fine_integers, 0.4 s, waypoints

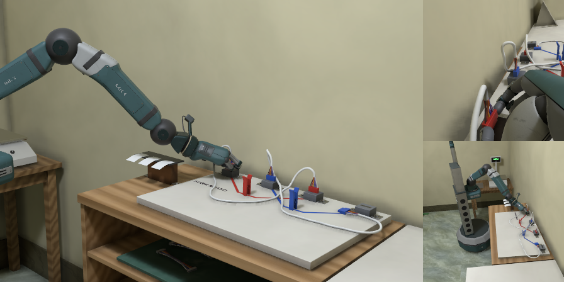R 445 -640 46, 73 -24 -64, -28 -96 4, 13, tips 19 27 107, 18 65 109, 6 46 62. Base. Camera -1013 -1205 505, 89 39 -24, 40 -92 2
44513,-63980,4585,26896,-3644,12483,1349,1871,2695,10700,1767,6515,10862,649,4573,6209,0,0,0

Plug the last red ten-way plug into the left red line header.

44452,-63927,2593,26985,-3694,12445,0,2026,5300,9265,2305,4060,9312,651,4576,6232,-4,0,-4
